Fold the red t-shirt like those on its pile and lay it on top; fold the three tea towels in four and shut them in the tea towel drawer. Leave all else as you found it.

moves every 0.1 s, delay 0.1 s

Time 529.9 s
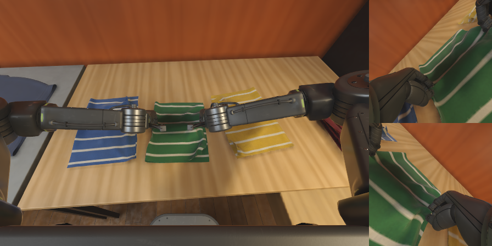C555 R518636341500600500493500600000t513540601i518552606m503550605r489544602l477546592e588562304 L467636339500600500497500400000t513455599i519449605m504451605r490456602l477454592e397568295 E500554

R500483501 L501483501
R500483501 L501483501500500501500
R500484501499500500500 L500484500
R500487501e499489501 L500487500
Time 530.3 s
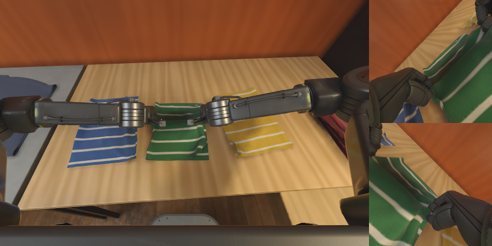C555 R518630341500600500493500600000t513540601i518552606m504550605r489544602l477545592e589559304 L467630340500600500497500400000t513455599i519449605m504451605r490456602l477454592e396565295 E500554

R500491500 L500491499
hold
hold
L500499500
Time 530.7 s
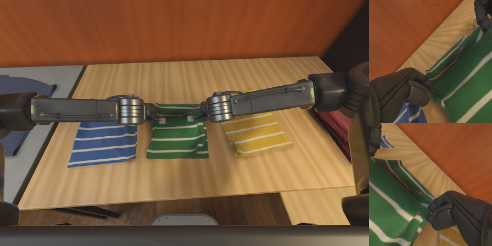C555 R518628342500600499493501600000t513540601i518552606m504550605r489544602l477545592e589556304 L467628340499600500497500400000t513455599i519449605m504451605r490456602l477454592e396564295 E500554

hold
hold
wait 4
R501497499 L500497499
R501494500 L500494499
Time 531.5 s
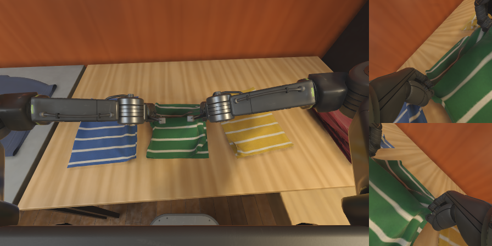C555 R517628342500600499493501600000t513540601i518552606m504550605r489544602l477545592e589556304 L467628340499600500497500400000t513455599i519449605m504451605r490456602l477454592e396564295 E500554

R501489500 L500489499e500491501
R500484499501500499500 L500484499
R500477499 L500477499
R500471499501500500500 L500471499501500500500
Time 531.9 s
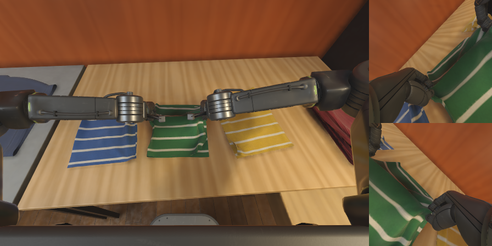C555 R518625342500600499494501600000t513540601i518552606m504550605r489544602l477545592e589554304 L467625340499600500497500400000t513455599i519449605m504451605r490456602l477454592e396562295 E500554

R501466499501500500500 L500466499e497479499
R501463499502500500500e503487496 L500463500e499471499
R501462500e502473495 L500462500501501500500e500465499
R500462499e499466495 L500461500e501463497
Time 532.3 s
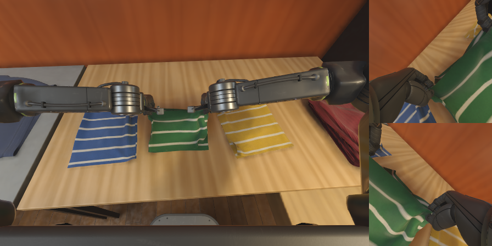C555 R518615342500600501494499600000t513540601i518552606m504550605r489544602l477545592e591550303 L467616340500600501497501400000t513455599i519449605m504451605r490456602l477454592e395556295 E500554

R500461500501500500500e499464494 L500460499501500500500e501462496
R500461499e498465492 L500461499501500500500e502464495
R500461499501500500500e498465491 L500461499501500500500e501468494
R500461499502500500500e499469490 L501461500501500500500e501469493
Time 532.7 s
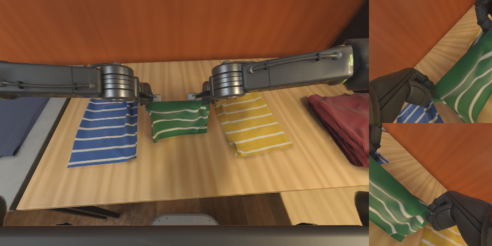C555 R518603342500600502493498600000t513540601i518552606m504550605r489544602l477545592e591539301 L467603341500600502496502400000t513455599i519449605m504451605r490456602l477454592e395544293 E500554

R500461499e500474490 L500461500501500500500e502469492
R500461499e501478490 L500461500501500500500e502471491
R501462499501500500500e500476489 L500462499e502472490
R501464499501500500500e498473488 L500464499502500500500e503473489
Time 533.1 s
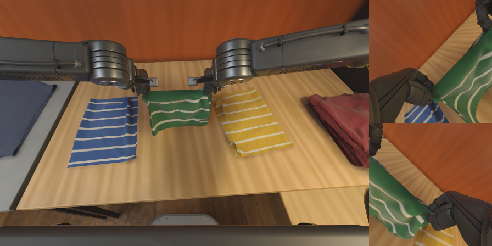C555 R518591342500600504493496600000t513540601i518552606m504550605r489544602l477545592e591529297 L467591341500600503496503400000t513455599i519449605m504451605r490456602l477454592e395534291 E500554

R500469500e498477489 L500468499e502477490
R500474500501500500500e498483491 L500474499
R500481500 L500480500
R500487499 L500487500
